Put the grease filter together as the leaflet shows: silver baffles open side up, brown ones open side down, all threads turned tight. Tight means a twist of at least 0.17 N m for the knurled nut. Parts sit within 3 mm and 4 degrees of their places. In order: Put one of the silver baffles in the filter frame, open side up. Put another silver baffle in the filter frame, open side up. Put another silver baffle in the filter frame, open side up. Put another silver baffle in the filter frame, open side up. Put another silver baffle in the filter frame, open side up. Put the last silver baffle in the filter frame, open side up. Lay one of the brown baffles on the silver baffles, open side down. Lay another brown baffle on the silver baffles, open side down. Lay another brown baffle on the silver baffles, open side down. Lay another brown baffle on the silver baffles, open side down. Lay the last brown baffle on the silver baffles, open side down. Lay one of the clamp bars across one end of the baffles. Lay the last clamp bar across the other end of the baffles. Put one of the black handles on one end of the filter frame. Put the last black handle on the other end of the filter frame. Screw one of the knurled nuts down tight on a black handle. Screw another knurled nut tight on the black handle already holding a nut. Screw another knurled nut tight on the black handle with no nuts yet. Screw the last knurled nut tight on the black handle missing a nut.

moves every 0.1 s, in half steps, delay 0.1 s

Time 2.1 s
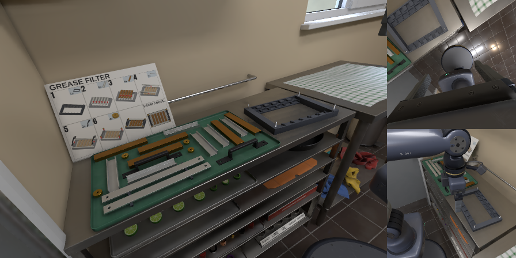C532 R642525389500600501599500514110e653461305

hold
B500503500
B499510500
B498519500
B497529501
B496537501
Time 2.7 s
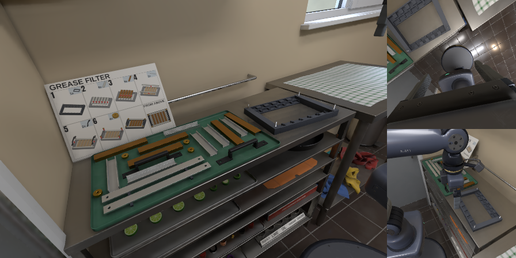C532 R635525387499600501599500514110e645461303

B495545501
B494551501
R500500500 B494558501
B493563501
B493566501
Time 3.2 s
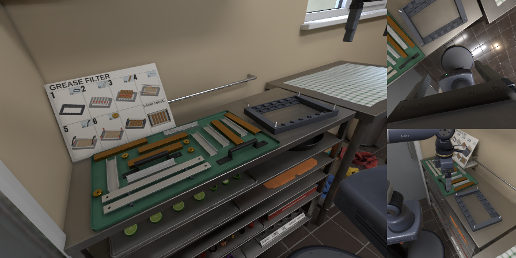C532 R609525381500600501599500514110e623461298

B493567501
B493567501
B492567501
B493562501
B494559501
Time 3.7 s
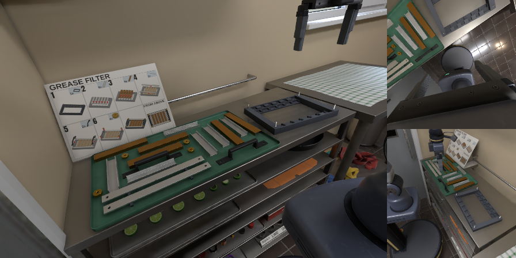C532 R572525371500600501599500515110e587461288

B494555501
B494549501
B495542501
B497533500
B498523500
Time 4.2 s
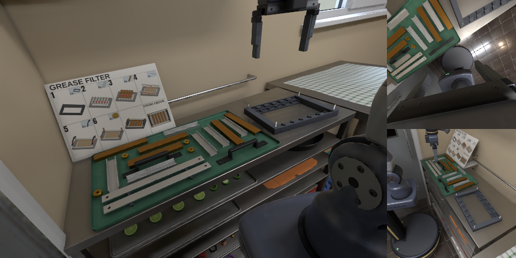C532 R546525364500600501599500515110e559461281

B499515500
hold
hold
hold
hold
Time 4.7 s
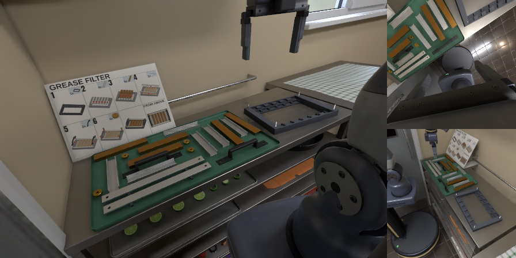C532 R541525363500600501599500515110e553461279

hold
hold
R500502503500500500460
R499514513500498500460
R494530527500496500460
R492550544500492500460
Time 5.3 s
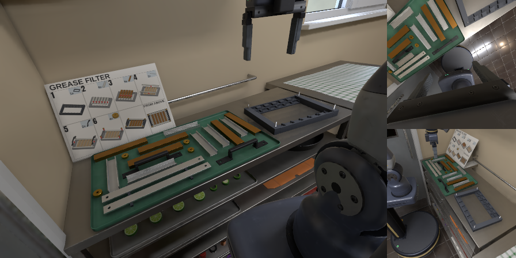C532 R541527364500600501599500516096e553461281

R486564558500490500460
R487570564500490500460
R485574566500490500460
R485574566501490501460
R484574567501488501460
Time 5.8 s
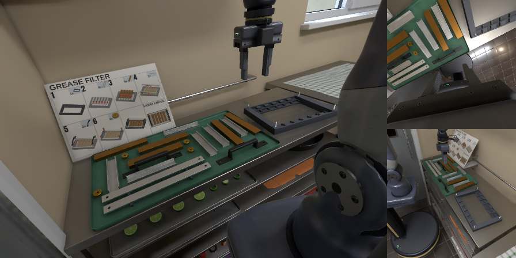C532 R537546382500600499597500525046e549462305

R485572568501488501464
R485572566501490499500
R485572563501490499500
R488572560501490501500
R489572556501492501500
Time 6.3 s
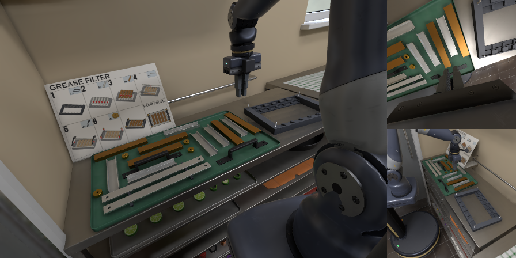C532 R533565398501600499594500534006e546468324

R490570548501492501500
R491574539
R493574531503496500500
R496562519503496500500
R499548507
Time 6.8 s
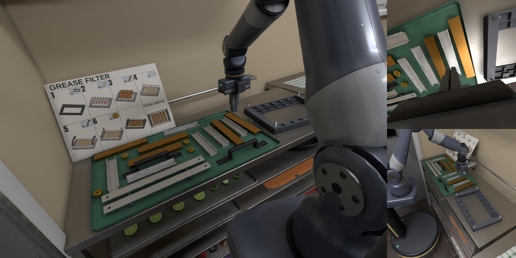C532 R530586411500600500592500540002e542479342

R501526501
R500506500500500500500
R501498499
hold
hold
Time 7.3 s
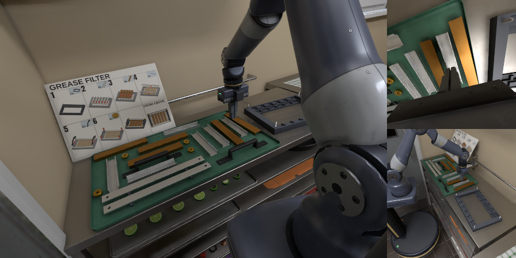C532 R530593412500600500591500541002e542482346

hold
hold
R503496497
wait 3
R499500504
R495504509501498501500
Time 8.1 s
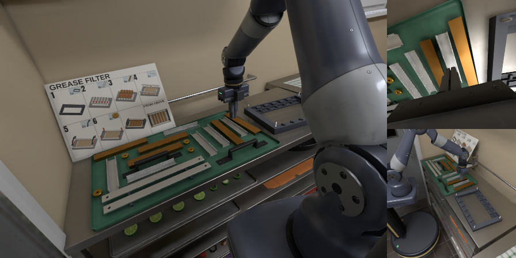C532 R530592412500600500591500541002e542481346

R497514506
R500526500
R501536499
R501540499
R501534499
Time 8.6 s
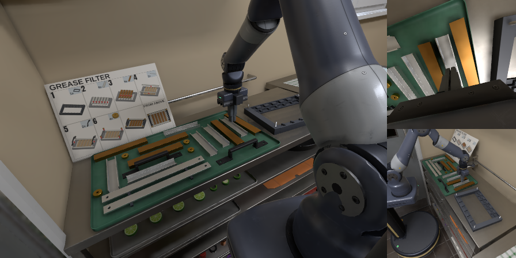C532 R529598413500600500591500542002e541484349

R501526499
R501512499
R501502499500500500509
hold
hold
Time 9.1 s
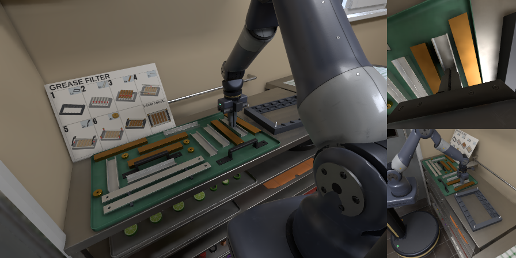C532 R529604413500600500591500542007e541487352

hold
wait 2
R503480500
R508456500
R527436506501502501500
R549428512
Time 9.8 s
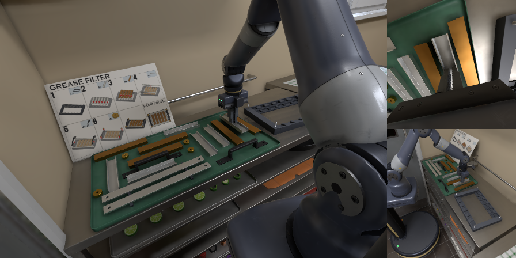C532 R530598414499600500591500542007e541485350

R571442517501502501500
R586460523503502500500
R593478524501504499500
R597490525500504500500
R601498526501504501500
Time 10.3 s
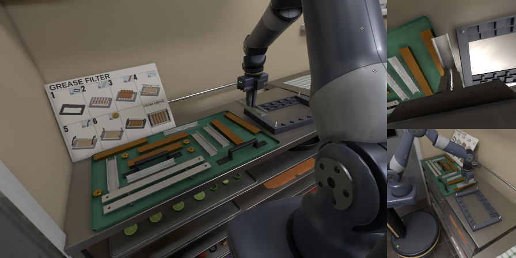C532 R552586420499600502592500539007e551481347

R599498526
R599498526503502500500
R596498526503504500500
R600500528503504500500
R599500526503504500500
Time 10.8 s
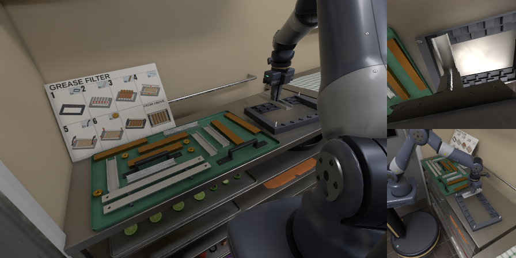C532 R580586428498600504593501536007e564487351

R597498525503504500500
R596498526503504500500
R591502525
R587506524503502500500
R584512521503504500500
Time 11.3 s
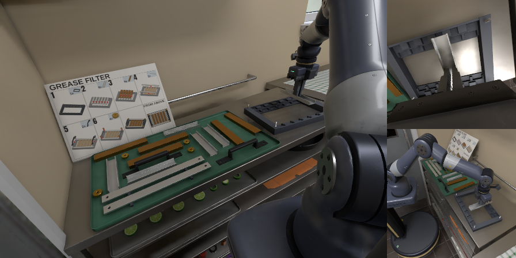C532 R606586435497600505594501534007e578498357

R580520520
R557528515501502499500
R531530507
R513518504
R503504500
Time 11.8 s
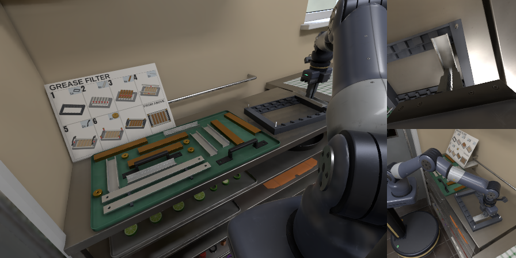C532 R622594440498600506595500532007e588512362

hold
hold
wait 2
R497496497
hold
hold
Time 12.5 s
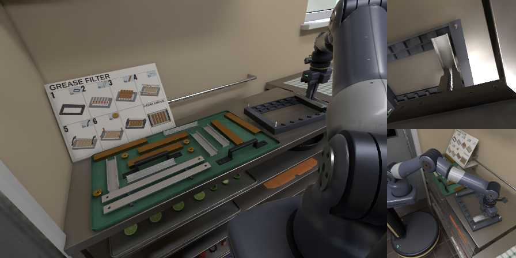C532 R622593440498600507595500532007e588512362

hold
R500514497501500501500
R501530496
R501532496
R498526496
R498518496
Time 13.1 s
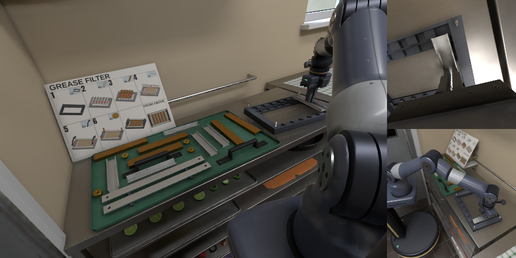C532 R622599439497600507595500532007e588514363

R500510494499500499500
R500510497491500497500
R500510500487500496500
R499508499
R499500499499500499500
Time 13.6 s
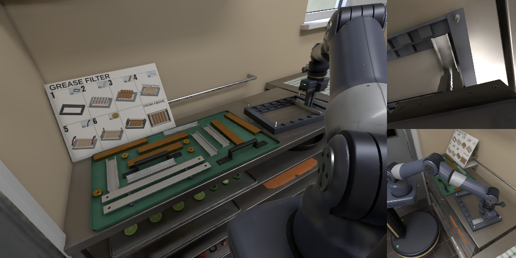C532 R622603439499600501595501532007e588519365

hold
R500500497
R500500497500500500497
hold
R500498497500500500504
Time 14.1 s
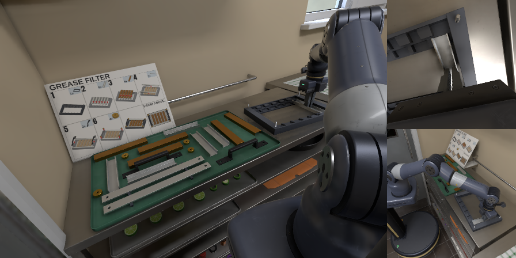C532 R622603439500600501595500532002e588519366

hold
hold
hold
R497476497
R488452495
R464438486
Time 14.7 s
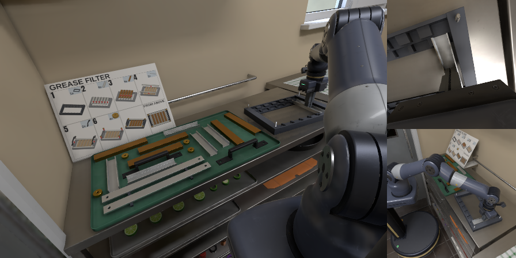C532 R622602439500600500595500531002e588518365

R437440477500498500500
R415456470
R400478464500498500500
R400494461500496500500
R400498461
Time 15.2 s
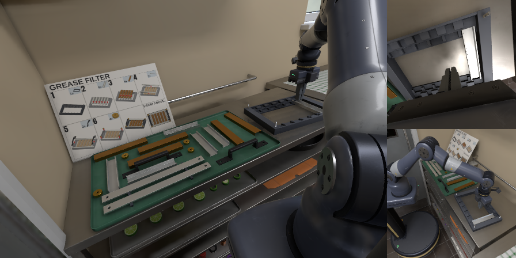C532 R601590432500600501594500533002e574496357

R398498462499496501500
R395498463499496501500
R398498462500496500500
R398498462
R398498462499496501500
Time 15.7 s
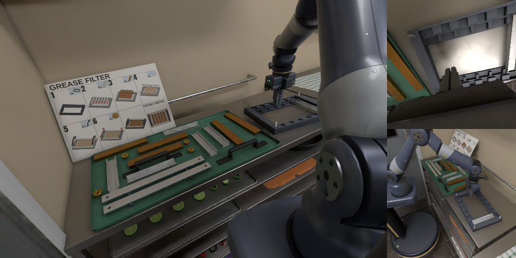C532 R576590423500600501593500536002e563486351

R401498462
R401498462500498500500
R398498462501496501500
R400498464
R400498464499496501500
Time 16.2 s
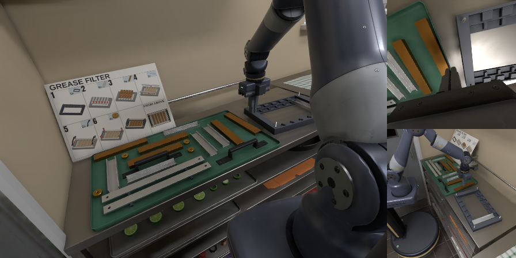C532 R547590413500600501592500539002e550480345

R400500464500496500500
R400500464500496500500
R404502465
R415506468499498501500
R435514475
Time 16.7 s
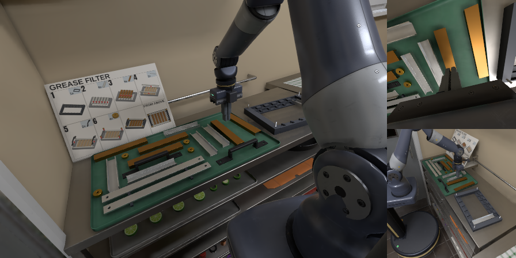C532 R519590403500600501591499542002e537478340

R457520484501498501500
R478514491
hold
hold
hold
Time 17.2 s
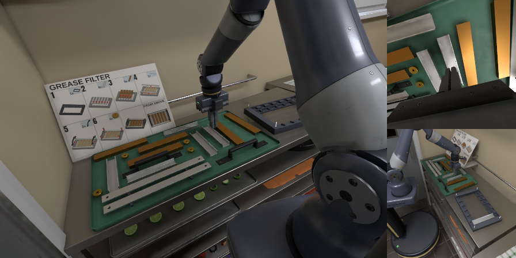C532 R508593399500600501590500543002e532479339

hold
hold
R503500500
R504500501
hold
hold
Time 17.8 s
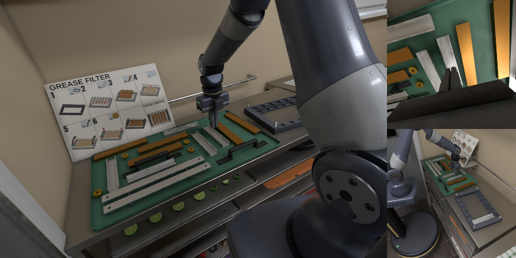C532 R509593400500600501590500543002e532479340

hold
R501512499
R501526499
R501534499
R501534499
R501532499
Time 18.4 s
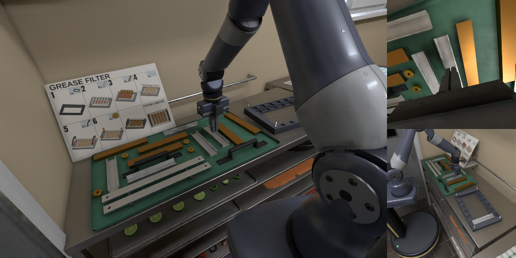C532 R509599400500600501590500543002e531481342

R501524499
R501512499
R501502499500500500508
R501498499
hold
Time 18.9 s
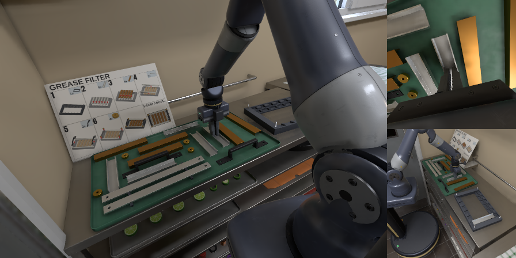C532 R509604400500600501590500543007e530483345

R501500499
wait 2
R504480498
R511458502
R534442510
R557440518501502501500
R577452526501504501500
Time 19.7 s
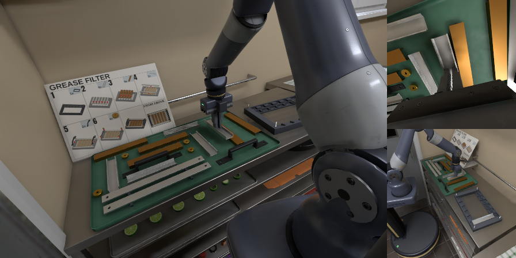C532 R514595402500600501590500543007e533480342

R590470529
R594486531500504500500
R595494534503504500500
R595498534503504500500
R596498532
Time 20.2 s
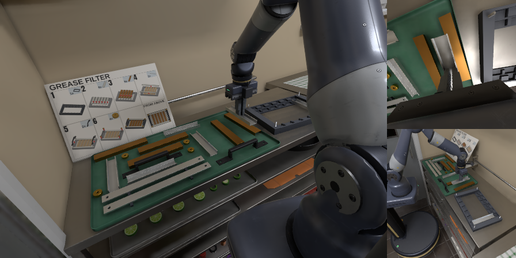C532 R539589410499600503592500540007e545478342

R596498532503504500500
R596500532503504500500
R596500532503504500500
R596498532
R596498532503504500500
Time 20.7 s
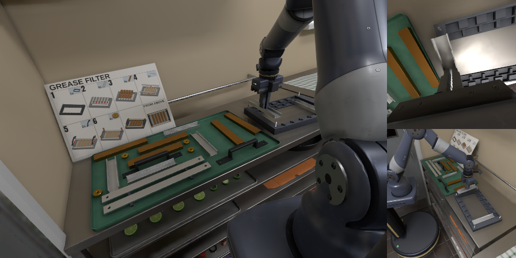C532 R565589420498600504593500536007e557482347

R597498533
R593498532503504500500
R593500532503504500500
R592502531503504500500
R587506530
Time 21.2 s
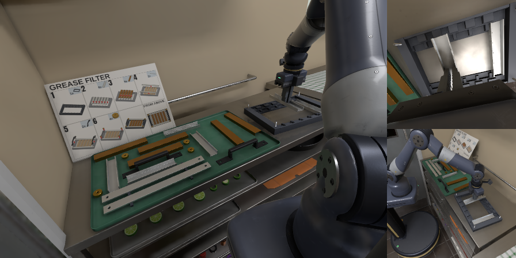C532 R592589429498600506594500533007e570490353

R583512528501504499500
R576520524
R553526517503502500500
R531530510
R513518504
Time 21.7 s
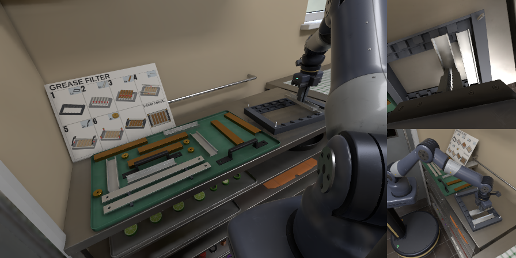C532 R611595436498600507595500531007e581502359

hold
hold
hold
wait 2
R497498497
hold
